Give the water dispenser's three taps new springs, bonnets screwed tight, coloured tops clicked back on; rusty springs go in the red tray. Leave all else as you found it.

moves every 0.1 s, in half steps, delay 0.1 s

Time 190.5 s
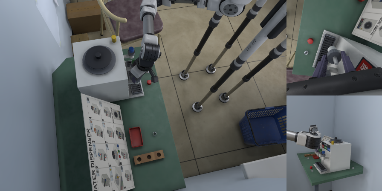C570 R501741360480598495433483427037e520700452

R500500498510454501500
R500500498518414504500
R498502498522394504500
R498502500522388504500
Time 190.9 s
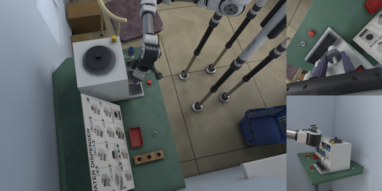C570 R501741360480598496479491403036e519694453

R498502500522388504500
R500500500524388505500
R500500500525388507500
R500498500525388507500e496468496
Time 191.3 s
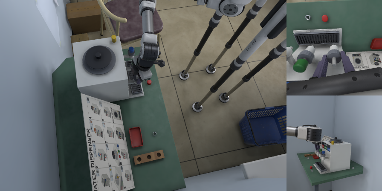C570 R501742360481598494557506418035e518687454

R500498500525388507500
R500498500525388507500
R500498500525388509500
R500500500525388509500
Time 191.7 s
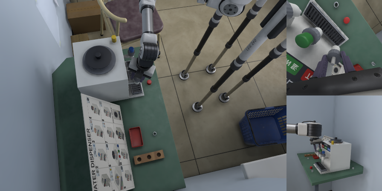C570 R501741360481598495598518487036e518681454

R500500500523388509500e498478496
R498500500523388507500
R498500500521388506500
R498500500521388506500
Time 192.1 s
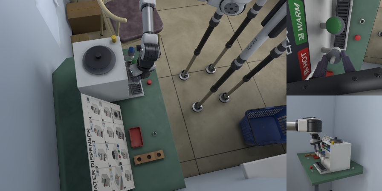C570 R502741360480598496574518565036e518675453

R498500500522388504500e502484500
R498500500524390505500
R498502498524390505500
R498502498524388505500
